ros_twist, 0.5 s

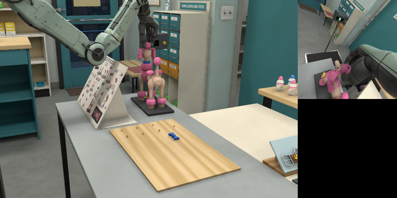R 674 308 1102, 0 0 -100, 71 71 0, 34, tips 20 29 149, 30 83 150, 8 82 150, -14 52 68. Camera 206 -1209 1327, 29 90 -32, 95 -30 0

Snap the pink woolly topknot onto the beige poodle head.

twist: {linear: {x: 0.000, y: 0.001, z: -0.027}, angular: {x: 0.00, y: 0.00, z: 0.00}}
gripper: {position: 0.018}
thumb: {thumb_x: 0.003, thumb_y: 0.027, thumb_z: -0.010}
index: {index_x: -0.001, index_y: -0.013, index_z: -0.004}
middle: {middle_x: 0.000, middle_y: -0.013, middle_z: -0.006}
ring: {ring_x: 0.000, ring_y: 0.000, ring_z: 0.000}
